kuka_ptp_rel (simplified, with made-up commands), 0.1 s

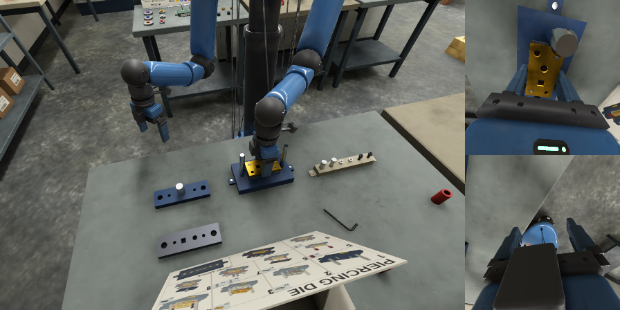R joints 30 8 111 0 -115 0, 428 -416 91, 6 -4 -100, -50 -87 0, 94. L joints -28 30 72 0 -102 -47, 551 -36 59, 0 0 -100, 96 26 0, 56. Torso joints 743. Base. Camera 989 -113 645, -64 -3 -77, -2 100 -3

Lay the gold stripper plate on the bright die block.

L: PTP_REL {A1 0.00, A2 -0.03, A3 0.06, A4 0.00, A5 -0.02, A6 0.00}
L: GRIP(69.9)
